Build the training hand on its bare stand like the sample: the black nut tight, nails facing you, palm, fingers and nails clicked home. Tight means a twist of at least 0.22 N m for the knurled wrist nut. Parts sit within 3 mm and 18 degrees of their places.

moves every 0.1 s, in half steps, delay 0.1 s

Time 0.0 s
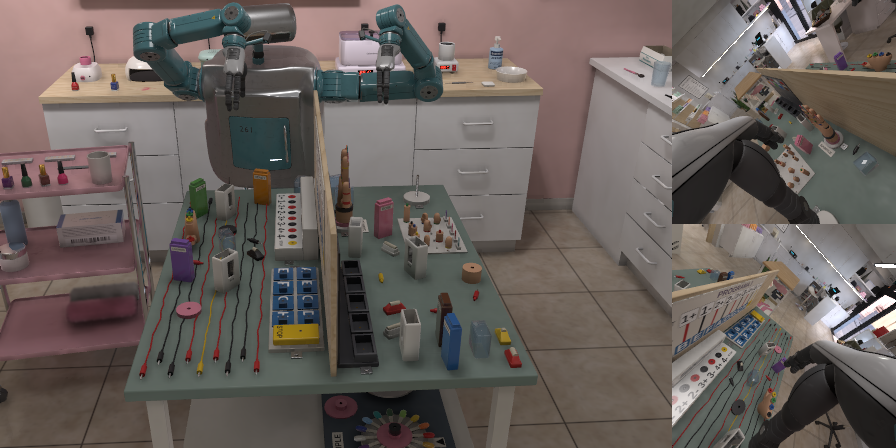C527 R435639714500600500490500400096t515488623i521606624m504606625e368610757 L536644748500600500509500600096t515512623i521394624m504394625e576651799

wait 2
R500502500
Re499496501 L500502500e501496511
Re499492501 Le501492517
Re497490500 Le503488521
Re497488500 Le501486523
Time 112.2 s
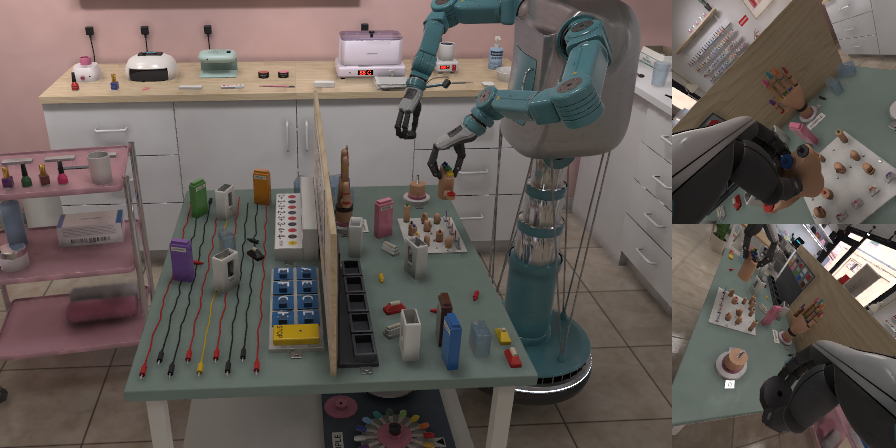C527 R560686775500600500442500419044t514517624i521575625m504576625e597605858 L575680682500600500600500504025t515475624i522436625m504436625e632612620

R508528397e458544420
R508524406e467540426
R508520419e478536435
R506516439e485526447
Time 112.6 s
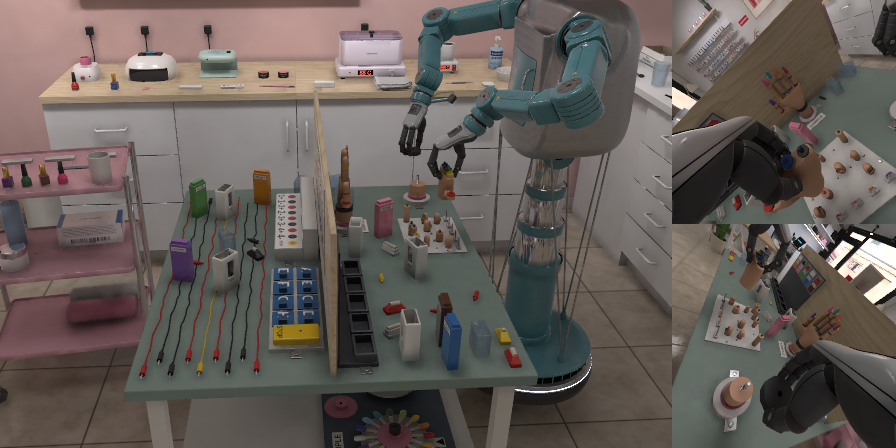C527 R562691754500600500442500419044t514517624i521575625m504576625e588614842 L575680682500600500600500504025t515475624i522436625m504436625e632612620

R504512456e491518462
R501508477e494510479
hold
hold
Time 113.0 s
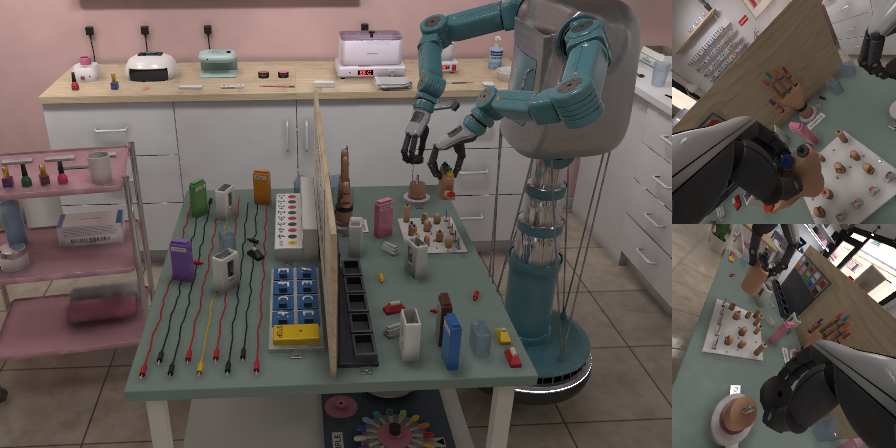C527 R562694746500600500442500419044t514517624i521575625m504576625e586618833 L575680682500600500600500504025t515475624i522436625m504436625e632612620

Rt501507500
hold
hold
hold
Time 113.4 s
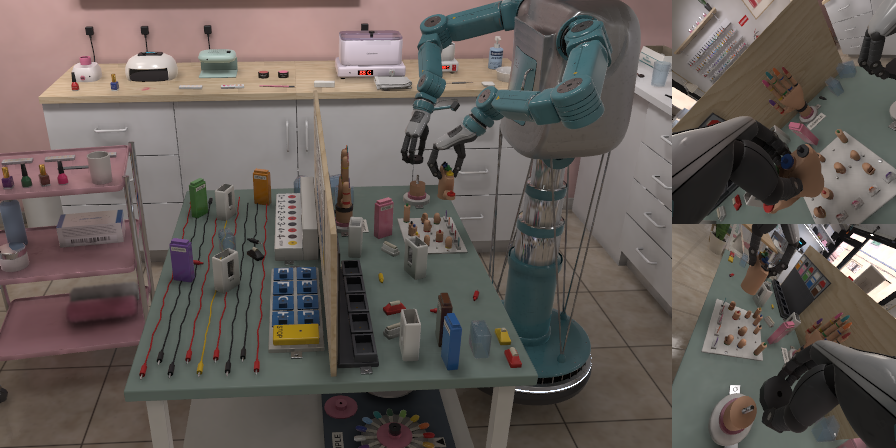C527 R562693746500600500442500419044t514516625i521575625m504576625e586618834 L575680682500600500600500504025t515475624i522436625m504436625e632612620

R503504500
R504508501t502508499m500498500
R504510501
R504512501
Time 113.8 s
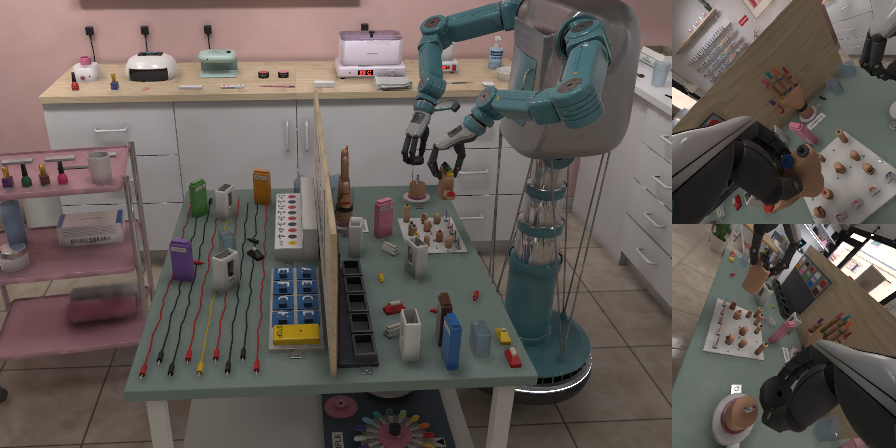C527 R563695746500600500442500419044t515516625i521575625m504576625e586619834 L575680682500600500600500504025t515475624i522436625m504436625e632612620

R504512501
R504510501
R504510501501502499500
R504512501
